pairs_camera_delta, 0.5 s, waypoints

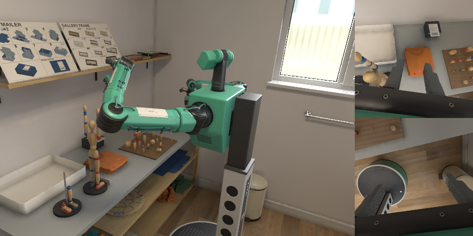R 94 -59 2074, -6 94 34, 48 -27 83, 110. L -368 -144 1438, -53 53 66, 67 -21 71, 36. Base. Camera 927, 6 -94 -34

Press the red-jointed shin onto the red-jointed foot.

R: position x=+0 y=+0 z=+1 | L: position x=+107 y=-18 z=+172 rotation rx=+4.9 ry=-10.4 rz=+1.7 | base forward=+0 left=+0 turn_left=+0.0
